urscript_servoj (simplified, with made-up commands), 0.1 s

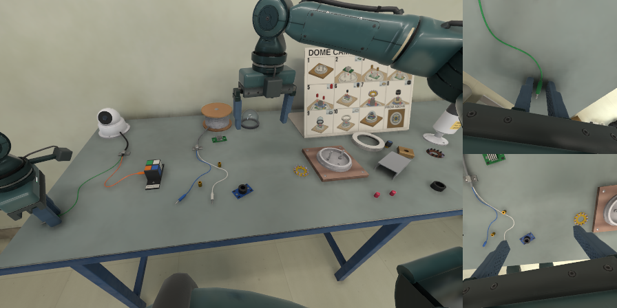R joints 112 39 -97 89 107 -97 50, 491 -192 166, 0 0 -100, 0 -100 0, 110. L joints 106 62 -114 104 95 -80 -26, 446 322 12, -1 1 -100, -91 -42 0, 23. Torso joints 264. Base. Head -14 40. Camera 112 -21 401, 74 -19 -64, -24 -97 0
right: servoj([1.9536, 0.6773, -1.6936, 1.5534, 1.8664, -1.6948, 0.8760])
right: rq_move(0)
left: servoj([1.8504, 1.0815, -1.9864, 1.8108, 1.6586, -1.3884, -0.4471])
left: rq_move(201)
set_torso([0.264])
set_base([0.000, 0.000, 0.0000])
set_head([-0.2442, 0.6979])

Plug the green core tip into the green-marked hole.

left: rq_move(255)
set_base([0.000, 0.000, -0.0001])
set_head([-0.2412, 0.6955])
